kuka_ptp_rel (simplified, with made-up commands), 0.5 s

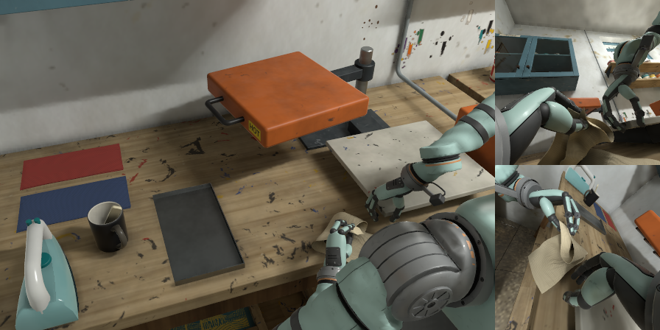R joints 95 40 -107 117 -146 43 -125, 381 6 59, -4 -5 -100, 56 83 -7, 24, tips 13 21 104, 18 57 106, 4 58 105. L joints 6 49 -57 113 48 55 -23, 359 111 75, 64 -73 -22, -47 -15 -87, 0, tips 13 -32 105, 18 -44 106, 3 -44 106. Torso joints 299. Camera -271 556 832, 75 -24 -61, -32 -95 -1

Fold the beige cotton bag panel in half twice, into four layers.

R: PTP_REL {A1 -0.94, A2 -0.11, A3 0.42, A4 -0.35, A5 -0.75, A6 -0.51, A7 0.48}
R: GRIP(24.1)
L: PTP_REL {A1 -0.16, A2 1.67, A3 1.51, A4 3.84, A5 9.26, A6 -2.63, A7 2.82}
